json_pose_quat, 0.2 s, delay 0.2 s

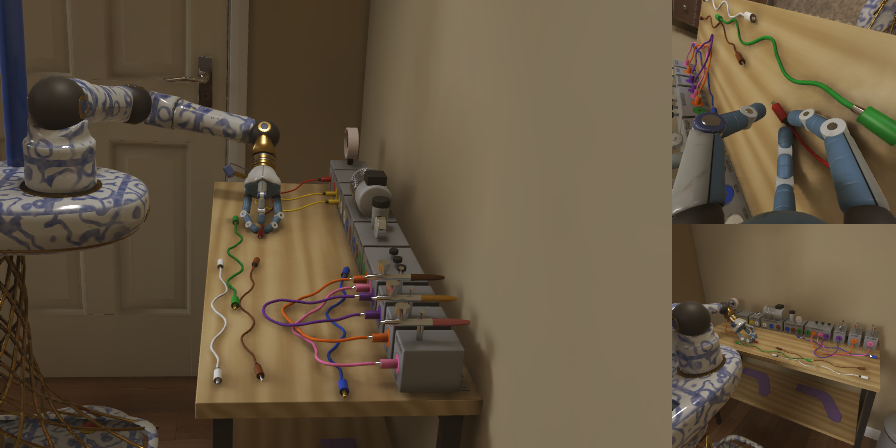R 481 92 18, -3 -77 -64, 4 64 -77, 23, tips 0 -32 147, 11 7 147, -11 8 146. Base. Camera 420 -1585 660, 13 93 -35, 99 -11 6
{"arm": {"position": [0.481, 0.092, 0.018], "rotation": [0.008, -0.024, -0.904, 0.426], "gripper": 0.023, "thumb": [0.000, -0.032, 0.147], "index": [0.011, 0.007, 0.147], "middle": [-0.011, 0.008, 0.146]}, "base": [0.000, 0.000, 0.000]}

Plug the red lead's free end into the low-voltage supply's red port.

{"arm": {"position": [0.481, 0.090, 0.015], "rotation": [0.009, -0.024, -0.904, 0.427], "gripper": 0.025, "thumb": [0.000, -0.032, 0.146], "index": [0.014, 0.007, 0.147], "middle": [-0.013, 0.004, 0.149]}}
